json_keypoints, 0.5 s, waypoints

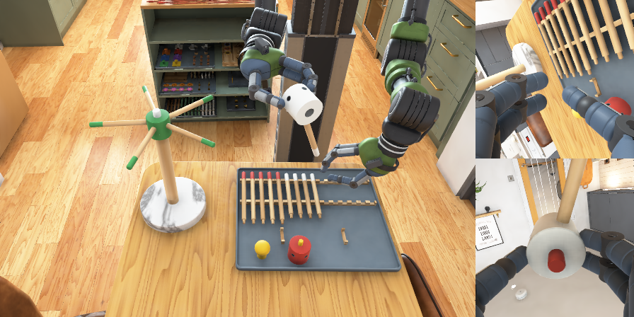R 692 -188 1396, 88 47 -5, -46 88 9, 42, tips 0 -30 144, 12 30 146, -12 29 146. L 616 -65 1133, -21 -73 -65, 45 52 -73, 13, tips 0 16 146, 12 -15 146, -12 -14 147. Base. Camera 1234 -269 1762, -72 -2 -69, -3 100 0
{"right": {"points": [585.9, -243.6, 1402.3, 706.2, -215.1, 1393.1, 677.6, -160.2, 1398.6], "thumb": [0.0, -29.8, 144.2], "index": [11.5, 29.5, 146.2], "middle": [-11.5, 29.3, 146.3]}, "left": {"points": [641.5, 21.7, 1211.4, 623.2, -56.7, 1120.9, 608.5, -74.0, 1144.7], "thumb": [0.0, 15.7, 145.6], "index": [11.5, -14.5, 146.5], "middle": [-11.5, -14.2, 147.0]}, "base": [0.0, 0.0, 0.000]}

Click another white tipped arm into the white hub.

{"right": {"points": [585.5, -244.0, 1401.9, 700.4, -206.4, 1383.5, 682.7, -170.0, 1408.0], "thumb": [0.0, 0.3, 133.2], "index": [11.5, 3.4, 138.1], "middle": [-11.5, 3.4, 137.3]}, "left": {"points": [549.3, -32.6, 1132.2, 547.4, -50.0, 1012.3, 547.2, -81.1, 1021.2], "thumb": [0.0, 15.2, 145.8], "index": [11.5, -14.7, 147.1], "middle": [-11.5, -14.1, 147.0]}, "base": [0.0, -0.1, 0.000]}
